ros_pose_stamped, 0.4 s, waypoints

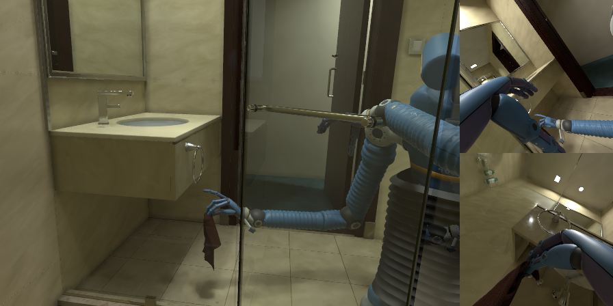R 639 -720 408, 91 -35 -24, 22 -8 97, 1, tips 13 31 144, 24 45 143, 6 48 144, -17 145 129. L 338 -310 778, -8 -53 -84, -15 84 -52, 116, tips 15 27 139, 23 -111 142, 6 -111 142, -10 -112 137. Camera 1355 408 976, -57 -79 -21, -81 58 2
right_pose: {position: {x: 0.6387, y: -0.7200, z: 0.4075}, orientation: {x: 0.648, y: 0.446, z: 0.349, w: 0.509}}
right_gripper: {position: 0.0009}
right_thumb: {thumb_x: 0.0128, thumb_y: 0.0305, thumb_z: 0.1438}
right_index: {index_x: 0.0236, index_y: 0.0451, index_z: 0.1431}
right_middle: {middle_x: 0.0056, middle_y: 0.0477, middle_z: 0.1440}
right_ring: {ring_x: -0.0168, ring_y: 0.1448, ring_z: 0.1289}
left_pose: {position: {x: 0.3383, y: -0.3100, z: 0.7782}, orientation: {x: 0.063, y: -0.958, z: 0.276, w: 0.057}}
left_gripper: {position: 0.1162}
left_thumb: {thumb_x: 0.0152, thumb_y: 0.0268, thumb_z: 0.1388}
left_index: {index_x: 0.0230, index_y: -0.1109, index_z: 0.1422}
left_middle: {middle_x: 0.0060, middle_y: -0.1109, middle_z: 0.1421}
left_ring: {ring_x: -0.0105, ring_y: -0.1116, ring_z: 0.1374}

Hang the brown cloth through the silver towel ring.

right_pose: {position: {x: 0.6384, y: -0.7199, z: 0.4063}, orientation: {x: 0.649, y: 0.447, z: 0.348, w: 0.508}}
right_gripper: {position: 0.0000}
right_thumb: {thumb_x: 0.0164, thumb_y: 0.0525, thumb_z: 0.1418}
right_index: {index_x: 0.0198, index_y: 0.0328, index_z: 0.1372}
right_middle: {middle_x: 0.0055, middle_y: 0.0389, middle_z: 0.1389}
right_ring: {ring_x: -0.0173, ring_y: 0.1571, ring_z: 0.1179}
left_pose: {position: {x: 0.3267, y: -0.3126, z: 0.7724}, orientation: {x: 0.047, y: -0.956, z: 0.281, w: 0.067}}
